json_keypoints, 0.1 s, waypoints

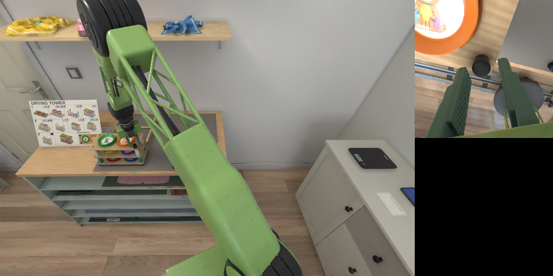R 833 243 176, 0 0 -100, 13 -99 0, 34. Base. Camera 16 163 921, 66 -28 -69, -39 -92 0
{"arm": {"points": [832.5, 243.3, 296.4, 829.4, 270.0, 176.4, 836.6, 216.4, 176.4]}, "base": [0.0, 0.0, 0.000]}

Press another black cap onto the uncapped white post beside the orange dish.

{"arm": {"points": [820.8, 219.5, 310.4, 816.4, 250.0, 190.3, 824.6, 188.4, 190.5]}, "base": [0.2, 0.6, 0.000]}
